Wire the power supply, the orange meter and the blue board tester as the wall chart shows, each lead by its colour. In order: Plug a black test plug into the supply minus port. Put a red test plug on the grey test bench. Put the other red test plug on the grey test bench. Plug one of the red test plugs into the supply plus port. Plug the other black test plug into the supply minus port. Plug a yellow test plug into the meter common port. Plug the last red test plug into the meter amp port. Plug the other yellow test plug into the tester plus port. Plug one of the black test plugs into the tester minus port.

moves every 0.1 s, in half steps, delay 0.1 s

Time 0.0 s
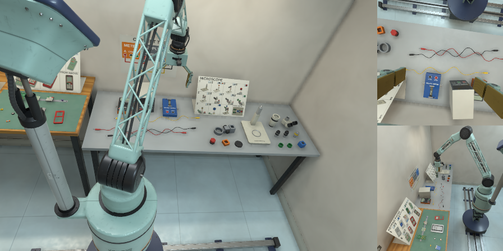C544 R512718556500600500400500491176e490561465

hold
B500504496
B500513486
B500525472
B499538459
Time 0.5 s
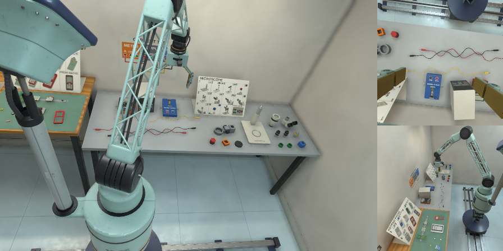C544 R513718556500600500400500492176e490561465

B498549447
B496558439
B493562434
B490563432
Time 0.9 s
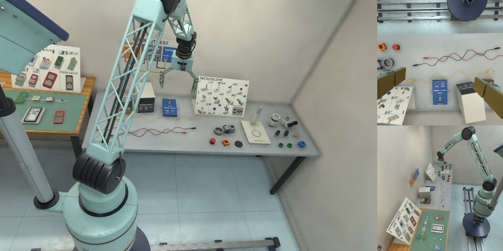C544 R521718544499600500400499509176e485561459

B487561433
B485555438
B485547446
B486538456
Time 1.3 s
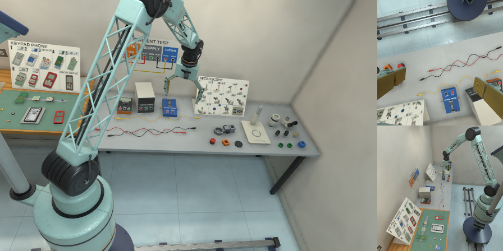C544 R528718524499600500404499528176e477561448

B489527468
B494514482
hold
hold
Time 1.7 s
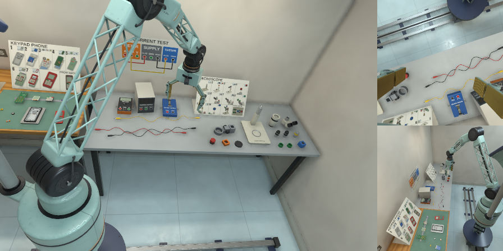C544 R530718514500600501406499535176e472561441

hold
hold
hold
R487510501497504503460
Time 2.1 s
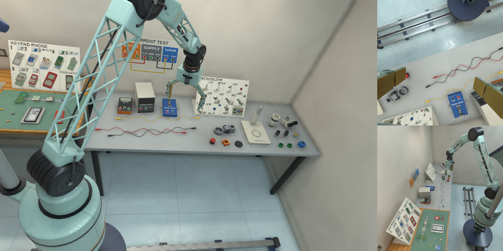C544 R530718514500600500406500535176e472561441

R469522502494508505460
R440542507490514512460
R415558506485522517500
R401572505482524519460
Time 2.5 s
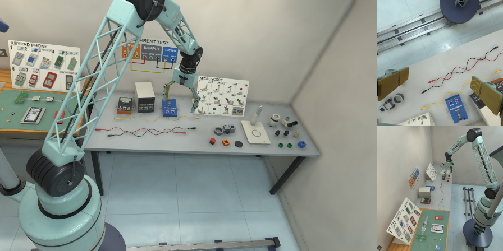C544 R522724515494600495410497543158e472563445

R394576507484524521460
R392578505485526522460
R391578506484526524460
R391578506484526524460
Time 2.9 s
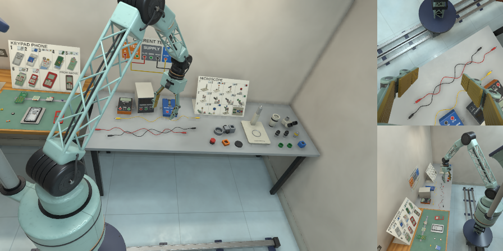C544 R500740516480597485420493559114e472572458

R392578508484526524460
R392578505485526522460
R394578504485528522460
R392578502485528522462
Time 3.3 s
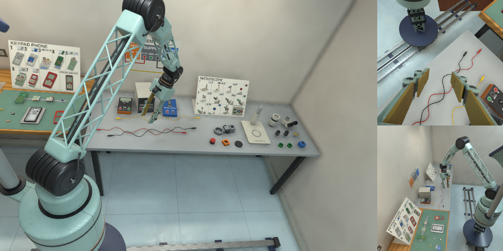C544 R480754517466592479431491572064e473584472

R394580504485528525500
R392580505487528524500
R392580505487528524500
R392578502485528522500
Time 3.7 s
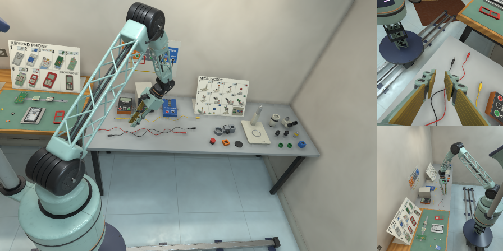C544 R455773517448582476450493586026e473598485

R398580502485528522500
R408574501488528522500
R422564502491526520500
R442550500492520515500
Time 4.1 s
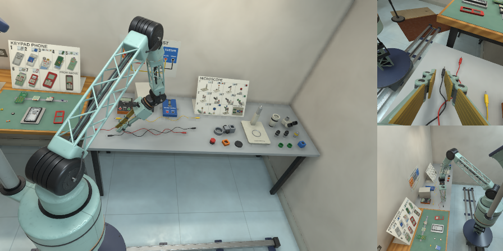C544 R434789518433571477466499594026e473616498

R460536499495514510500
R480522499500508506500
R492512500
hold
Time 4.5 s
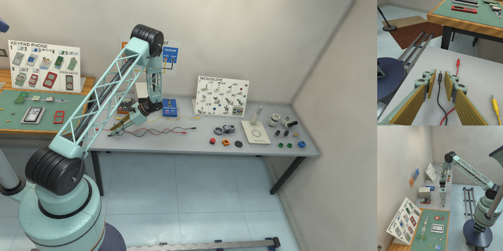C544 R427795517427566480474501596026e474626503

hold
R501500501500502500500
hold
hold
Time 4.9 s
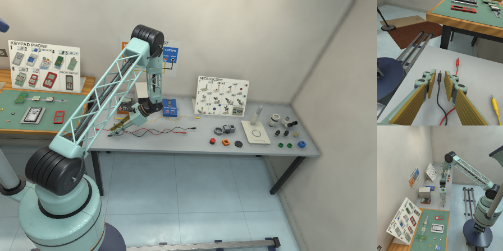C544 R427796517427566481475500597026e475627503

hold
R499504499
R499508499500502500500
R499512499
R499512499500502500500
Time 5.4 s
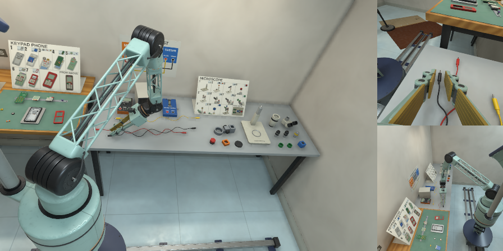C544 R427797517427566481475500597026e475628503

R496512498
R494510497
R493510498
R494510500
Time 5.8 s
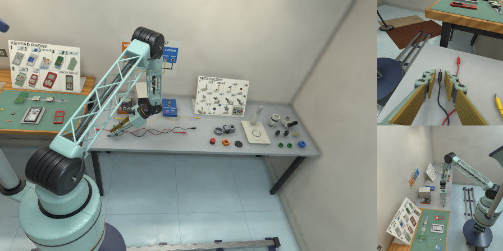C544 R426799517427566482476500597026e475630504

R494510500
R494510500
R494510500
R494508500
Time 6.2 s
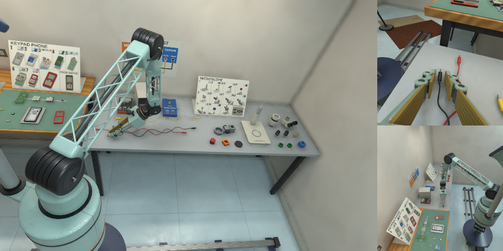C544 R424801517427566482476500597026e475631505

R496506498
R496506498
R500500500
hold
hold
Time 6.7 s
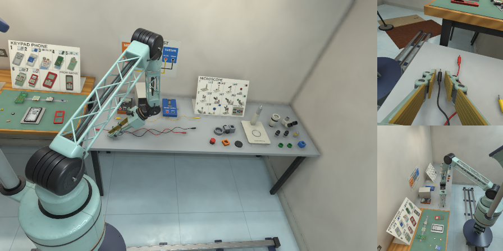C544 R424802517427566482476500597026e474632506

hold
hold
hold
R500500500500500500474
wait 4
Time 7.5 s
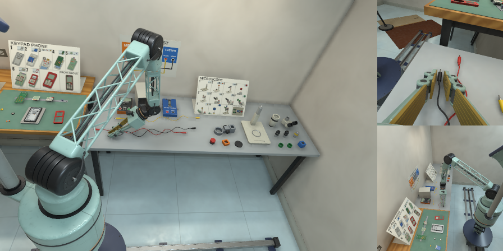C544 R424802517427566482476500597013e474632506

hold
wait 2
R501486499
R503466500500504500500
R512436507499514501500
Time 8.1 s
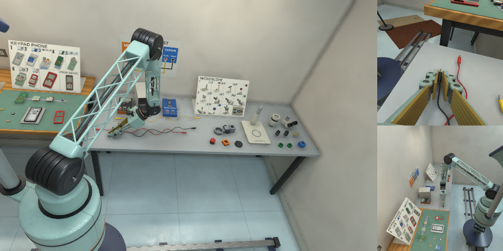C544 R424801517427565482476500597011e474631505

R526420516497526503500
R554428534496538504500
R578452551496548507500
R591480562494554508500
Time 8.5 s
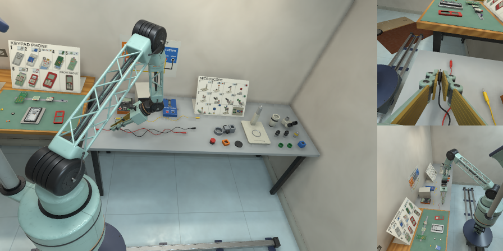C544 R430787520425566494493502600011e478618496

R596498567496556507500
R596510567497558506500
R596516567497558503500
R596520567497558503500
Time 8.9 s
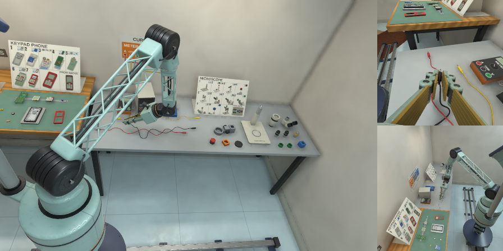C544 R448785534424563519530508595011e493619489

R594520568496558501500
R591520571497560500500
R587520572497560500500
R582522576496560498500
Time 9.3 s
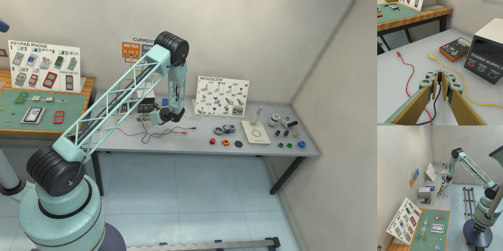C544 R467789548435562544564513576011e502623484

R575520580494558500500
R558516580496556498500
R541512576496552498500
R518508563497542497500
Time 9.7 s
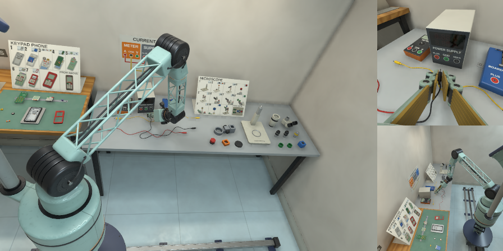C544 R482793564454563562587518546011e502625486

R503504547500528497500
R496502528500516497500
R497502514
hold
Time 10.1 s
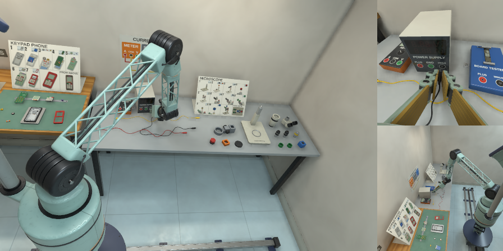C544 R484793574468565569595518527011e495624491

hold
hold
R501500504
R503500509501502501500
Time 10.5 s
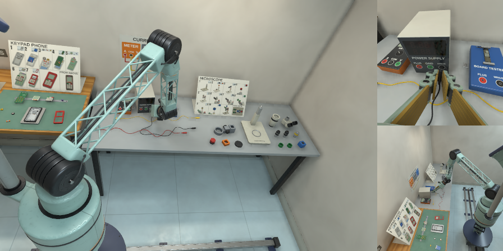C544 R484794575469565570595517526011e494624491

R501502510
R498502510501502499500
R498500510
R498498510
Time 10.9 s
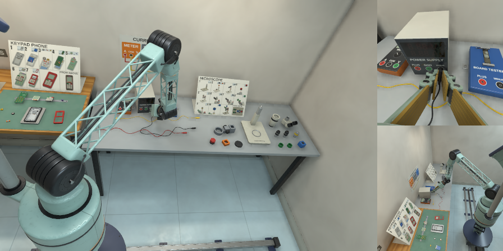C544 R484794577470564570595517525011e494625492

R497500511
R497500514
R495500515
R495498515
